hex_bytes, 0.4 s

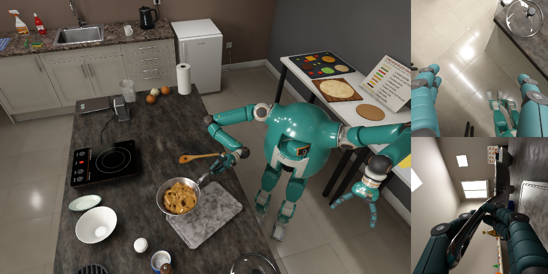R 38 1063 872, -78 -13 -62, -9 99 -9, 4, tips 0 -9 144, 12 12 147, -12 12 147. L 594 947 546, -20 93 -32, -87 -1 50, 126, tips 0 75 145, 12 -74 147, -12 -74 147. Base. Camera 2151, 0 69 72, 100 0 0

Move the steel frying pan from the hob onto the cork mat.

3687D17257FF61E843FFF800800800800800800800800800800800800800800800000800800800800800800800800800800800800
